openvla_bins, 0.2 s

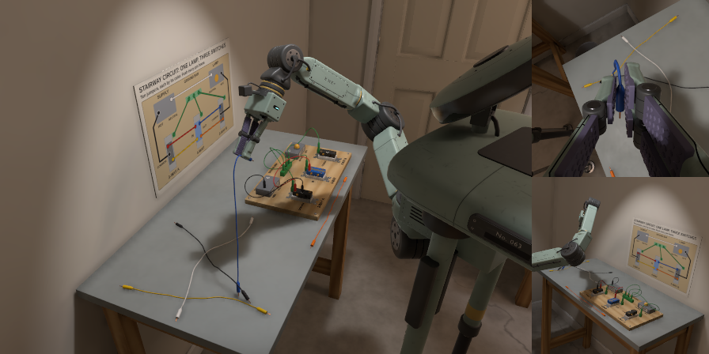R -50 -62 999, -39 92 -4, -63 -23 74, 7. Base. Camera 823, -2 -84 -54

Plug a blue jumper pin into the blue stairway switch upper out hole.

135 110 120 116 143 142 0 128 128 128
